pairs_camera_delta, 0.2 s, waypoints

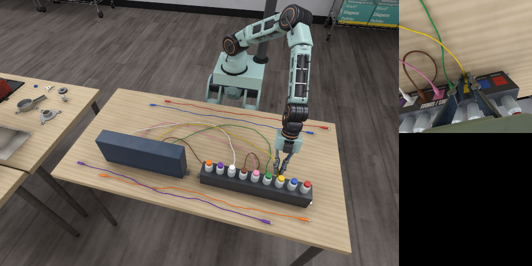R 342 159 1011, -4 84 55, 97 17 -19, 11. Base. Camera 936, -3 -66 -75

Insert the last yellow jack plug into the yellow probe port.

position x=-3 y=+5 z=-5 rotation rx=+0.0 ry=+1.0 rz=+1.1 grip=-11
